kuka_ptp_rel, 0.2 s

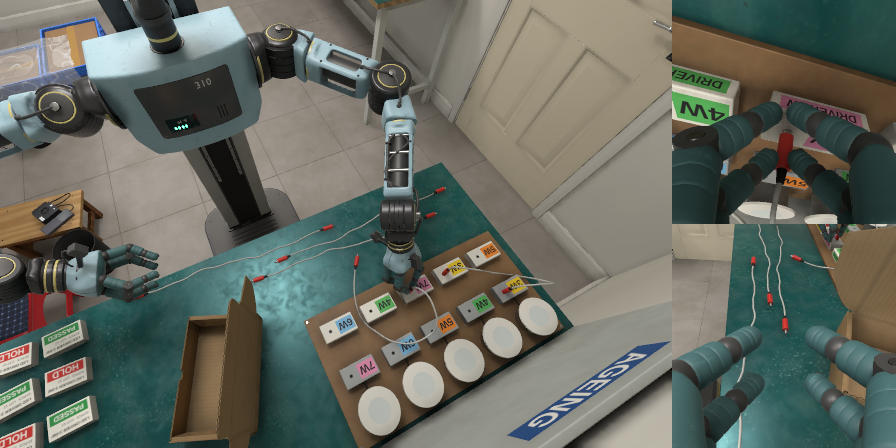R joints 50 93 -61 118 150 -53 0, 407 -215 179, 17 87 -46, 98 -12 13, 27, tips 19 -22 131, 19 22 131, -19 22 131, -19 -22 131. L joints 87 47 -100 77 75 -58 -38, 641 293 55, 42 3 -91, -25 96 -9, 2, tips 19 9 131, 19 -9 131, -19 -11 132, -19 10 131. Torso joints 645. Base. Camera 773 23 816, -41 22 -88, 44 90 2

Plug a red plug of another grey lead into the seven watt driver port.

R: GRIP(27.4)
L: GRIP(1.4)
